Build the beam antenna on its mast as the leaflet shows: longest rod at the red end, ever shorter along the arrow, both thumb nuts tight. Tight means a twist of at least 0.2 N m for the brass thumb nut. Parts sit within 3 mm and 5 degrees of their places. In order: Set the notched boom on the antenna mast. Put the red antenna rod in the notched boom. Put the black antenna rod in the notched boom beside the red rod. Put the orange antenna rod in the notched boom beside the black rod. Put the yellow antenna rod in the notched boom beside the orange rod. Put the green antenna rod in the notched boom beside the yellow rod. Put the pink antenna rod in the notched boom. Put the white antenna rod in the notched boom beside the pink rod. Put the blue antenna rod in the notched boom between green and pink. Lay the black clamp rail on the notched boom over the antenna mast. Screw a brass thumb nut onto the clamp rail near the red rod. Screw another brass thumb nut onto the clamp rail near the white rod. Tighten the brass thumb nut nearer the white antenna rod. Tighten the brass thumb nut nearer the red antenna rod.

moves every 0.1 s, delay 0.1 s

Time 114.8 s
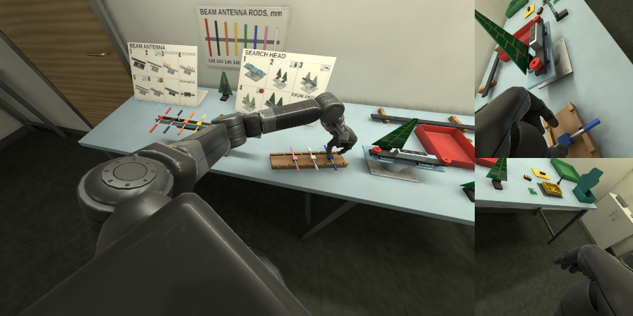C552 R633570191500600501592500539096t515488623i521606624m504606625r487607622l472604602e562526119 L589618350500600500400500499013t515473624i516433626m506457574r490460566l478461559e488581343 E545550

hold
L499500501
hold
L499500500t500498500i499503500
L499505502t500497500i500504499
L499511503t500499501i500502500
L499514503t500497499i500504499
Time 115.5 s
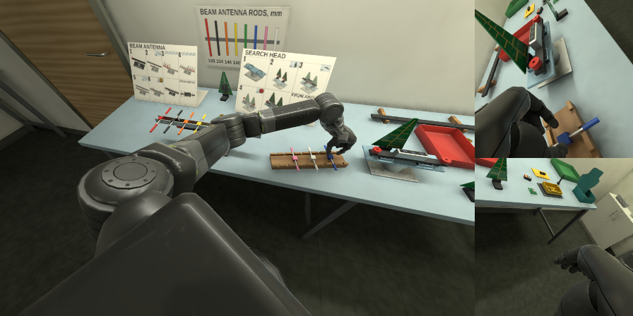C552 R634570191500600501592500539096t515488623i521606624m504606625r487607622l472604602e562526119 L588619350500600500400500499010t515471624i515435625m506457574r490460566l478461559e488581343 E545550

L500513501t501493498i501509498m500500498r500500497l501500498
L500508501t500501500i500499500m500499500r501500500l501500500
Lt500503501m500500501r500500501
Li499495501
Li499498500
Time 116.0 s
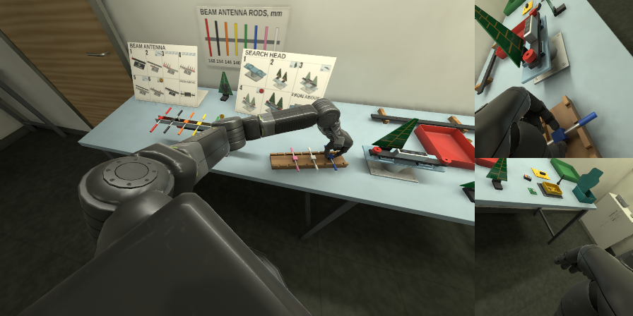C552 R634570191500600501592500539096t515488623i521606624m504606625r487607622l472604602e562526119 L589624350500600500400500499009t515471624i516437625m506456574r490460566l479461559e488583342 E545550

hold
Lt500494500i500504500
hold
Lt500499500i501504500
Lt500498499i500501499
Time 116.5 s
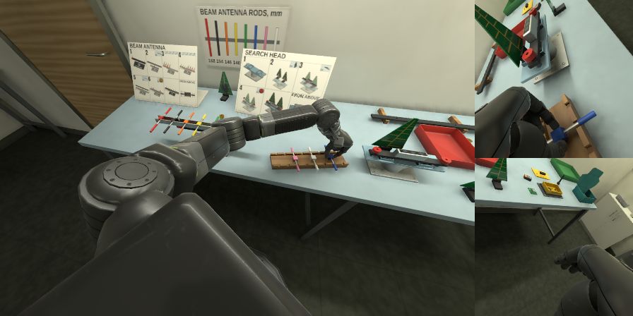C552 R634570191500600501592500539096t515488623i521606624m504606625r487607622l472604602e562526119 L589624350500600500400500499006t515469625i515437626m506457575r490460566l479461559e488584342 E545550

Lt501492498i501506498m500500499r500500499l500500499
Lt501486496i501511497m500500497r500500497l500500497
Lt501484495i502513496
Li502513496m500500497r500500497l501500497
L499495500m500500497r500500497l501499498
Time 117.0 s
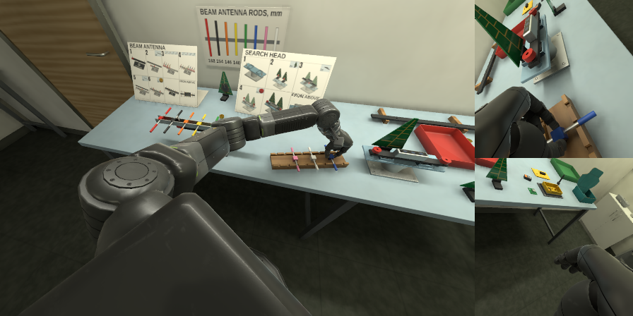C552 R634570191500600501592500539096t515488623i521606624m504606625r487607622l472604602e562526119 L589624350500600500400500499004t515467624i515439625m506457572r490460563l479461557e488584342 E545550

L499486500m500500497l501499498
L499474501m500500497r500500497l500500498
L498463501
L494453501m500500497r500499497l500500498
L488447502500501500500
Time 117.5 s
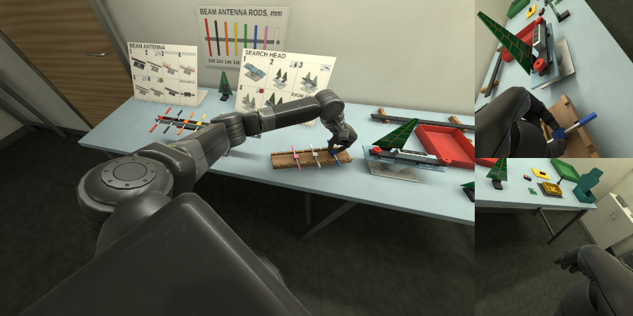C552 R633570191500600501592500539096t515488623i521606624m504606625r487607622l472604602e562526119 L588614350501600500400501499000t516460622i517445623m507456568r490460560l479460554e488581343 E545550

L479448505500502499500i501505498m500500497r500499498l500499498
L470453507t500507503i499494503m500500508r500500508l500501507
L475469506500502499500t499504503i499497503r500501508
Lt499502502
Lt500497500i501504500
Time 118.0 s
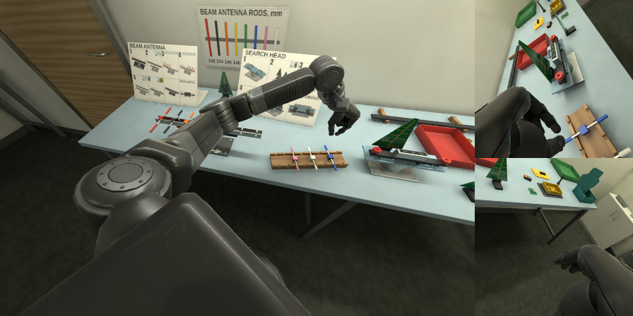C552 R634570191500600501592500539096t515488623i521606624m504606625r487607622l472604602e562526119 L579594352502600500400502501000t515462624i516443626m507457573r490460565l479461559e481573348 E545550

Lt500495500i501506500
L501502501t500505500i499496500
L503508500t500511500i498490499
L508517499
L513527498500499501500
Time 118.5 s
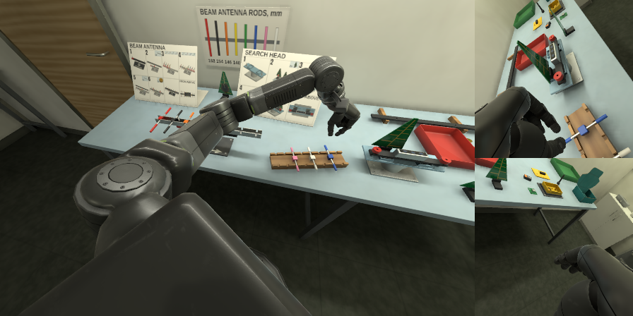C552 R634570191500600501592500539096t515488623i521606624m504606625r487607622l472604602e562526119 L580596352502600500400502501004t515467624i516440625m507456574r490460566l478461560e481573348 E545550

L517533497
L518534497500499501500
R499499501 L516533497
L512529498
L507525499500500500500
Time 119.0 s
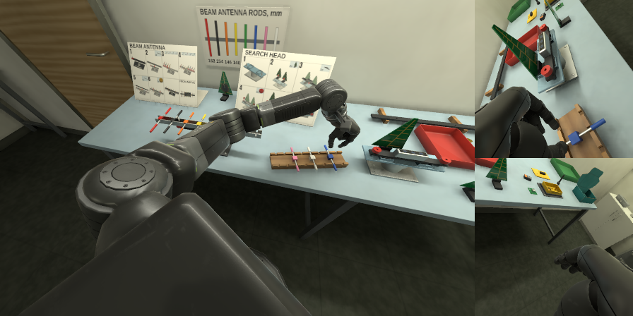C552 R633570191500600501592500539096t515488623i521606624m504606625r487607622l472604602e562526119 L587611351500600500400500500009t515470624i515436625m507456574r490460566l478461560e487578344 E545550

L503521500
L501515500
L499508500
hold
hold
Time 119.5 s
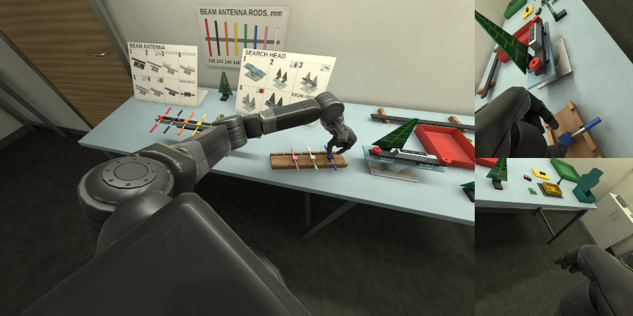C552 R633570191500600501592500539096t515488623i521606624m504606625r487607622l472604602e562526119 L589619350500600500400500500009t515470624i515436625m507456574r490460566l478461560e489582342 E545550

hold
L500505501
L500511501500499500500
L499515501
L499513501
L499509501
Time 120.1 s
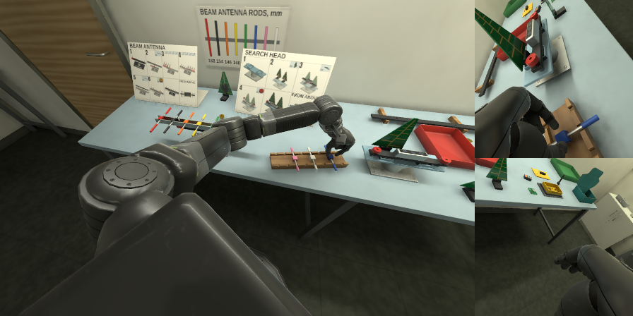C552 R633570191500600501592500539096t515488623i521606624m504606625r487607622l472604602e562526119 L589622350500600500400500499009t515470624i515436625m507456574r490460566l478461560e488584341 E545550

hold
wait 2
Lt500497500i500501500
Lt500495500i500503500
Lt500499500
Lt500501500i500503501
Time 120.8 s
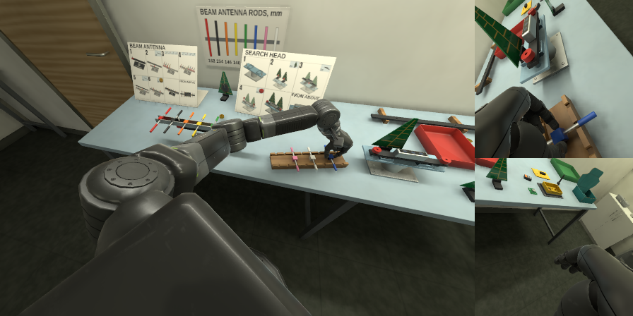C552 R633570191500600501592500539096t515488623i521606624m504606625r487607622l472604602e562526119 L589624350500600500400500499008t515470624i515437625m507456574r490460566l478461560e488585341 E545550

Lt500496499i500502499
Lt501490498i501507498m500500498r500499498l500500498
Lt501485496i502511496m500500497r500500497l501500497
Lt501485496i502512496m500500497r500500497
L499498501i502513496m500500497r500500497l501499497
L500490501m500500497r500500497
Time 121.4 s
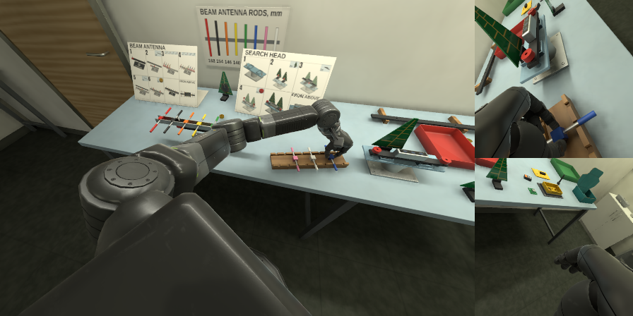C552 R633570191500600501592500539096t515488623i521606624m504606625r487607622l472604602e562526119 L589624350500600500400500499005t515468624i516439625m507456572r490460563l479461557e488585341 E545550

L499480501m500500497r500500497l500500498
L499468501m500500497r500500497l500500498
L496460501
L491450502500501500500t501485495m500500497r500499497l500499498e496477511
L484446504500501499500e490476514
